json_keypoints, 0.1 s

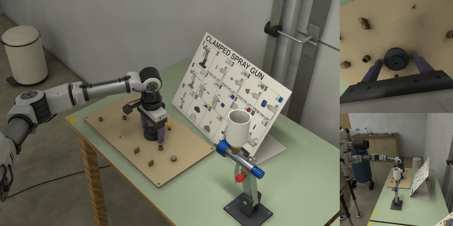R 831 -47 14, 1 0 -100, 33 94 0, 84. Base. Camera -36 -702 1030, 63 42 -65, 55 -83 -1
{"arm": {"points": [830.0, -47.4, 133.9, 813.7, -96.5, 13.7, 848.0, 1.9, 14.0]}, "base": [0.0, 0.0, 0.000]}

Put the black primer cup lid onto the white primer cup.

{"arm": {"points": [830.0, -47.4, 134.0, 817.9, -84.7, 13.9, 843.9, -9.9, 14.2]}, "base": [-0.1, -0.1, 0.000]}
